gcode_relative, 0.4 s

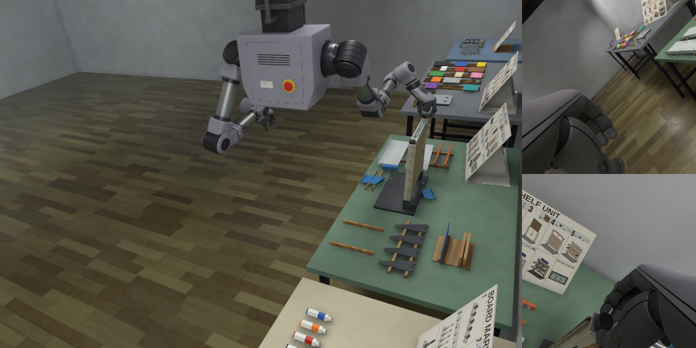R 578 -401 343, 1 1 -100, -16 -99 -1, 17, tips 14 30 124, 22 63 125, 5 61 124, -12 42 57, -28 39 51. L 349 306 295, 26 10 -96, -96 12 -24, 25, tips 15 -27 124, 22 -67 125, 5 -66 125, -11 -40 66, -27 -38 59. Base. Camera -1293 -675 1095, 73 47 -49, 49 -87 -10

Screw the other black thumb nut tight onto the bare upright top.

T1 G91 G1 X-0.5 Y0.2 Z0.0 A0.0 B-0.3 C-18.3 S17.3
T1 M100 (thumb) -4.0 -16.6 4.8
T1 M100 (index) 1.1 9.8 3.1
T1 M100 (middle) 0.0 4.5 1.0
T1 M100 (ring) -0.2 -0.1 0.1
T2 G91 G1 X0.0 Y0.0 Z0.0 A0.0 B0.0 C0.0 S24.8
